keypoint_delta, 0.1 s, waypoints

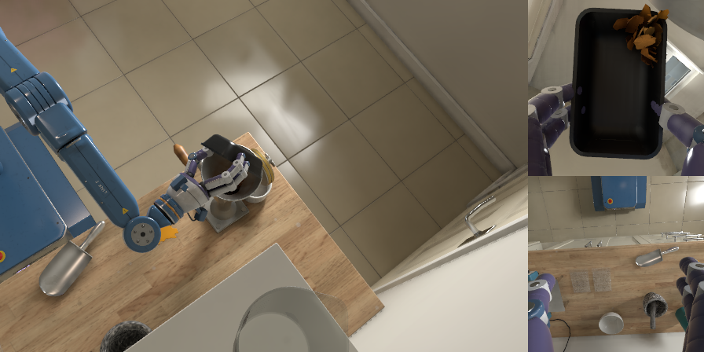R -508 874 273, -2 100 3, 80 0 60, 126, tips 0 -75 146, 12 74 147, -12 74 147. L 71 991 439, 68 -7 73, -59 53 61, 72, tips 0 47 145, 12 -43 146, -12 -41 147. Camera 1370, 14 92 37, 99 -15 0

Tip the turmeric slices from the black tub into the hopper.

R500500500500500500500500501 L492529492510445489484466493t500489499i500510499m500510499
